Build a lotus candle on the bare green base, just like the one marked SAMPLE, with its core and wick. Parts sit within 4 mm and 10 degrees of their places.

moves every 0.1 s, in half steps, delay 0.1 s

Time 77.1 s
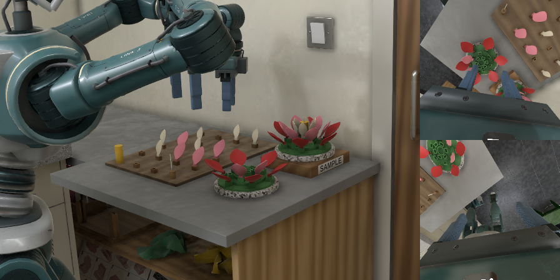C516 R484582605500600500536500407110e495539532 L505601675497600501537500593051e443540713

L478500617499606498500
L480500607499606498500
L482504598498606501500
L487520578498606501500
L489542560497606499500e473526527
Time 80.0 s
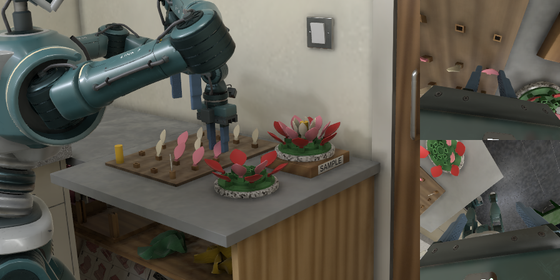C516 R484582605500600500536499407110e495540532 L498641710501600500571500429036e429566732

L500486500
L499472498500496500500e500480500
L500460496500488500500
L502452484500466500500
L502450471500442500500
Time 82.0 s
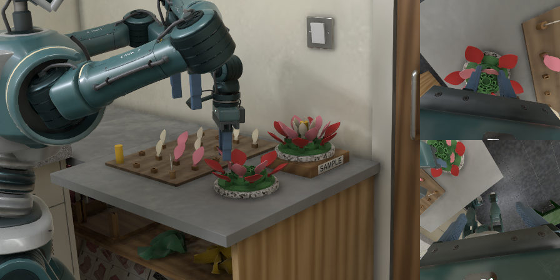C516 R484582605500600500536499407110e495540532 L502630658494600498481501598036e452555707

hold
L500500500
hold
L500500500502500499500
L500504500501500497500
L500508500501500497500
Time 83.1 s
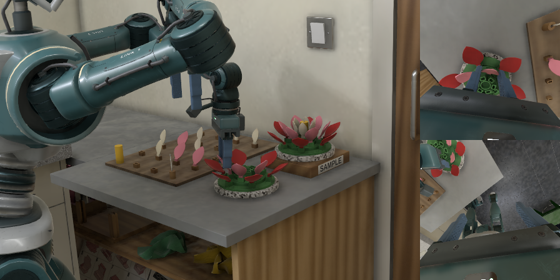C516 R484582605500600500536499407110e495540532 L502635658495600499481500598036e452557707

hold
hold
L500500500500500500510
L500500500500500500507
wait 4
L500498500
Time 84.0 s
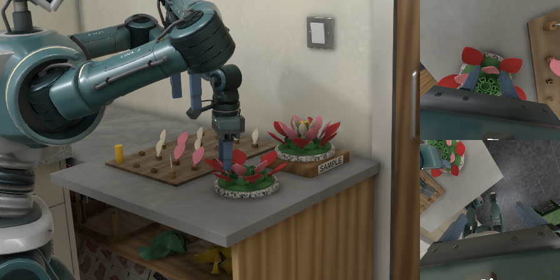C516 R484582605500600500536499407110e495540532 L502635658495600499481500598043e452558707

L500490500
L499478503
L495462513499510498500e488470512
L489452529499526498500e478468525
L478456558500552500500e462478548
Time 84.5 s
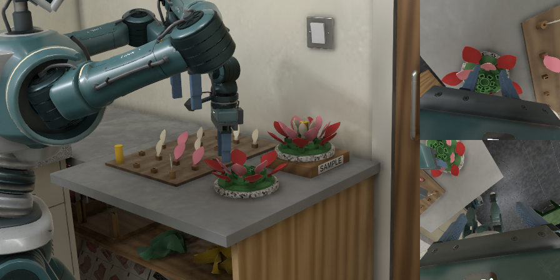C516 R484582605500600500536500407110e495540532 L501627661496600499490500599043e449553710

L468466585500576500500e449486562
L464476600499590498500e437492570
L461486603499594498508e432498568
L459492604497596499500
L459496604498598501500
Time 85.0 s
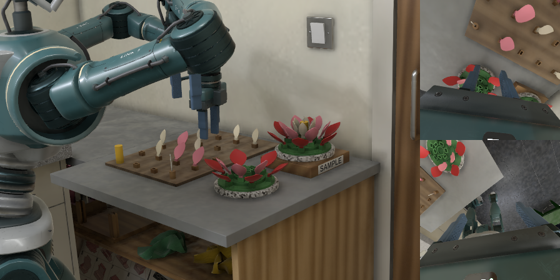C516 R484582605500600500536500407110e495540532 L491621687498600501565500576051e432551728

L461500603500598500500
L461502603499598498500
L461504603497598499500
L461506603498598501500e426512531
L461512603498598501500e434510523
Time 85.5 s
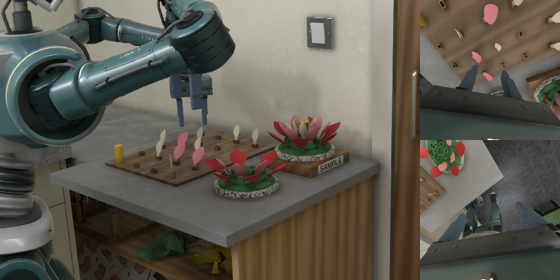C516 R484582605500600500536500407110e495540532 L480622716501600501600499493051e410555740

L463520598498596501500
L467528583498584501500
L476534563500568500500
L486532537501542502500
L492526517501520502500
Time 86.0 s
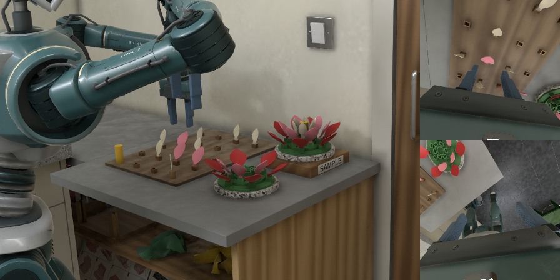C516 R484582605500600500536499407110e495540532 L472629735500600500573499432051e399560744

hold
L500504500
hold
hold
L502514499
L503528501
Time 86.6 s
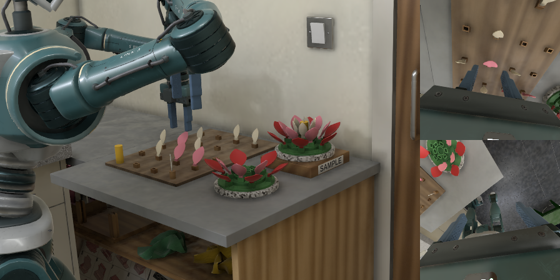C516 R484582605500600500536499407110e495539532 L472631736500600500571500430051e399561744

L501536502
L502536499
L500528500
L500518500500500500481
hold
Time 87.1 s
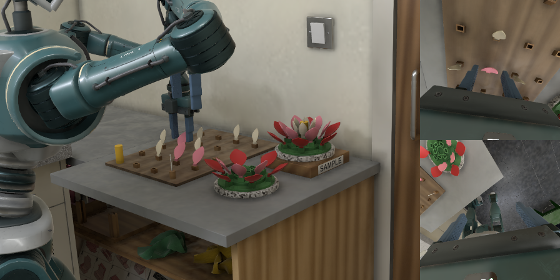C516 R484582605500600500536499407110e495539532 L472640736500600500571500430051e401564743

L500502500
hold
L500498500
L500484500
L501466497500498500500
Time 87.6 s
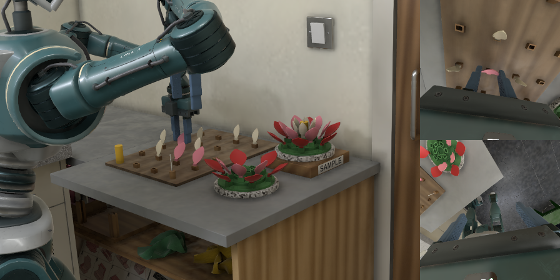C516 R484582605500600500536499407110e495540532 L472639736500600500571500430036e401563743

L510442483502488499500e504476498
L520426462502476499500e517468494
L537430431502456499500e543468487
L549448404503436501500e565472479
L558468391504426500500e581474470
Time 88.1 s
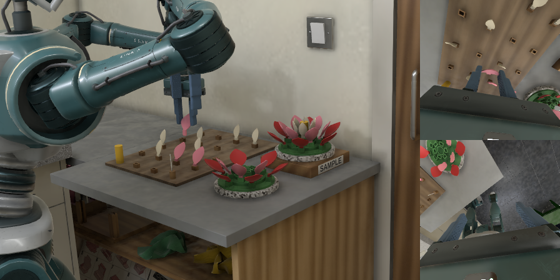C516 R484582605500600500536499407110e495540532 L480623722500600502590500456036e409556741

L560484383504422498500e590482462
L561494383504420498500e596484450
L561500383504420498500e601486437
L561508383502420499500
L559514386502424499500
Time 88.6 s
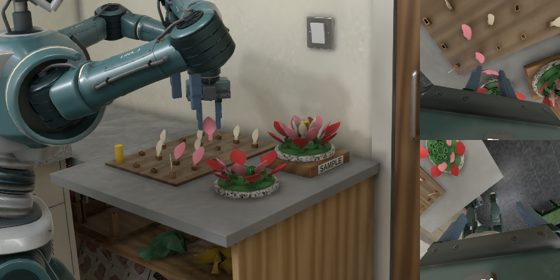C516 R484582605500600500536499407110e495540532 L497621690498600505596501529036e435552726

L552526396503432501500
L544536412503444501500
L528540446502466499500
L514534476501486497500
L504518494499494498500
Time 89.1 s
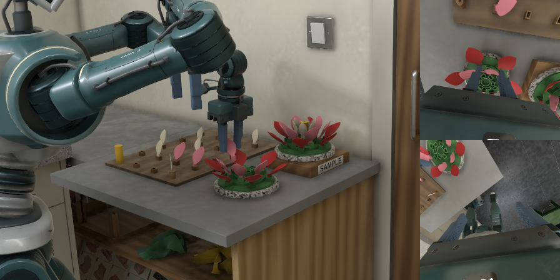C516 R484582605500600500536499407110e495540532 L506630670495600505576500565036e450557710

L500506500
hold
hold
L498504501499502498500
L498508501500500496500
L499514503
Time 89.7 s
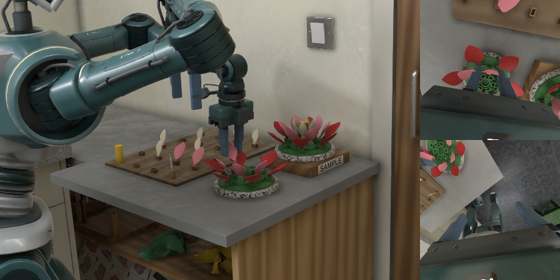C516 R484582605500600500536499407110e495540532 L506631670496600505575500566036e450558711

L500516500
L500516500
L500514500
L500510500
hold
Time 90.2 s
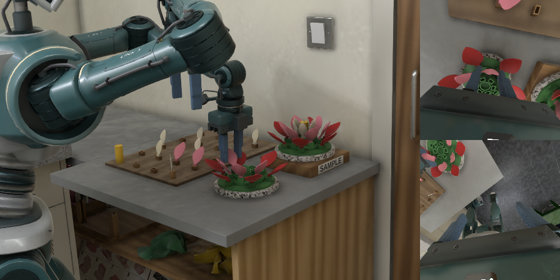C516 R484582605500600500536499407110e495540532 L506635670497600505575499566036e450560711

hold
L500500500500500500510
L500500500500500500507
hold
hold
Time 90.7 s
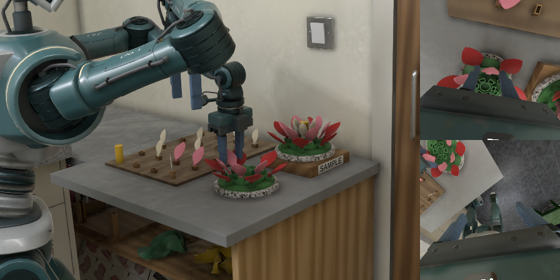C516 R484582605500600500536499407110e495540532 L506635670497600505575499566043e450560711

L500496500
L500488500
L499472503498506501500
L494454507498516501500
L484446518499536498500
L472452535497562499500e462468541
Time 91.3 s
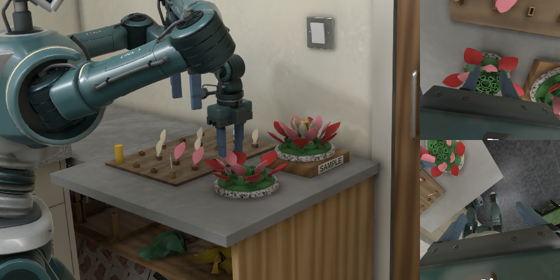C516 R484582605500600500536499407110e495540532 L506629671497600504578499562043e449557712

L457464555496584500508
L445480568496598500500
L439498573496604502500
L440512571496604502500
L447526559497596503500
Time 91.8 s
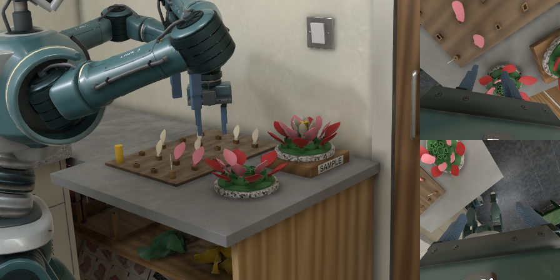C516 R484582605500600500536500407110e495540532 L492622688502600502598499478051e429554731

L463540541497584503500e461516526
L479540522499560503500e480514513
L492530510498532501500
L497518503500512500500
hold
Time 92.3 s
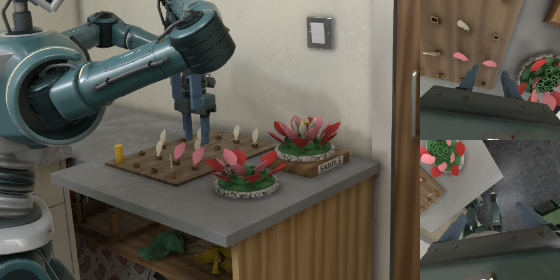C516 R484582605500600500536500407110e495540532 L485631696500600499571499429051e423558735

hold
L500500500
hold
L500508500
L499520498501498502500
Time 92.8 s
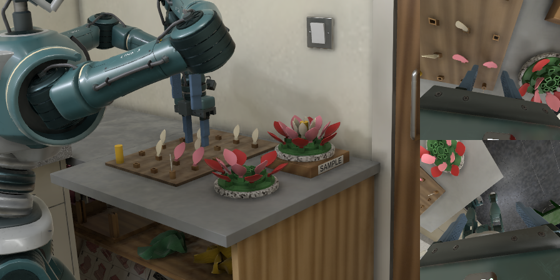C516 R484582605500600500536499407110e495540532 L484632696501600500571499429051e423559735

L499532498
L499538498
L500534500
L500524500
L500512500500500500481
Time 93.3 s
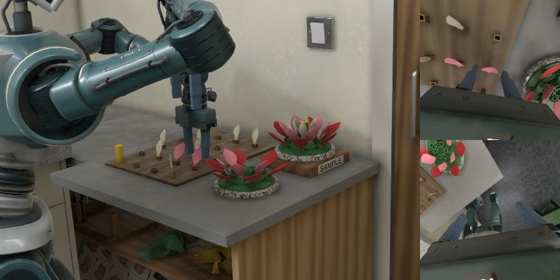C516 R484582605500600500536499407110e495540532 L484640696500600500571500430051e425563734

hold
hold
hold
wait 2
L500492500
L500478500
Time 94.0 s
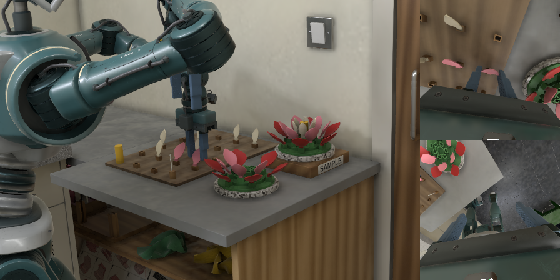C516 R484582605500600500536499407110e495540532 L484640696500600500571500430036e425563734

L506454495500504500500
L515426489500508500500
L536416473502518499500e526458480
L566426453501528497500
L589448434503534497500
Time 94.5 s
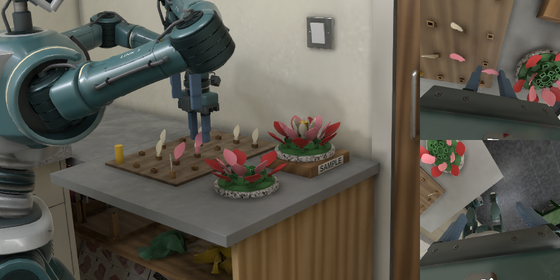C516 R484582605500600500536499407110e495540532 L490624691501600501564500423036e430555730

L600472425503538497500
L605494420502538495500
L605510420502538495500
L596528426502536495500
L581546437500532496500
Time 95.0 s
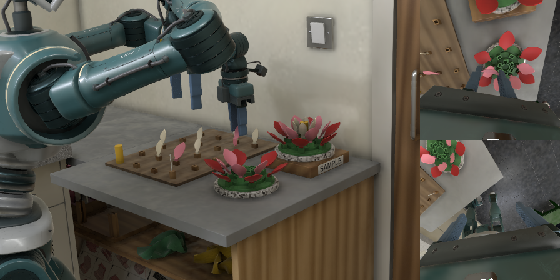C516 R484582605500600499536499407110e495540532 L515619673503600502536501407036e450556711

L556554459500522496500
L527546481500512496500
L509530496
L503514501
hold
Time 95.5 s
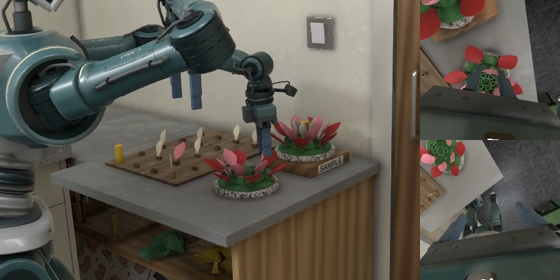C516 R484582605500600500536499407110e495540532 L527630663506600501519500402036e458565696

hold
hold
L498504501
L498510501500498500500
L498514501
L500516500
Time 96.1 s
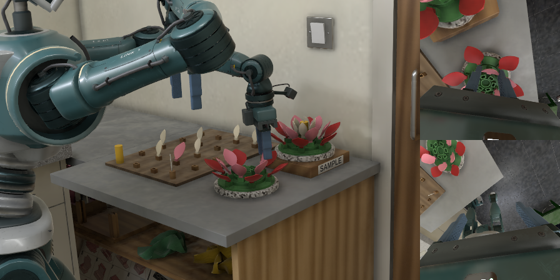C516 R484582605500600500536499407110e495540532 L527632663506600501520500402036e458565696

L500516500
L500514500
L500508500
L500504500
L500502500
